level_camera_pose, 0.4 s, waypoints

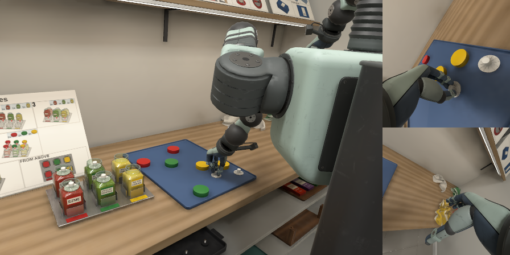R 399 89 908, 0 100 0, -4 0 100, 81, tips 13 -10 103, 18 89 104, 3 90 105, -11 90 102. L 124 461 860, 1 100 -1, 48 -1 -88, 10, tips 12 -27 105, 20 -49 106, 5 -51 105, -9 -34 55. Base. Camera 485, 2 33 94, 100 -7 0
R600522477500600500496500600081t500500500i500500500m500500500r500500500 L531615465501600499548499412010t500500500i500500500m500500500r500500500 B500500500

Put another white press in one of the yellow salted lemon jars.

L531615465501600499548499412000t501496499i500505499m500504499
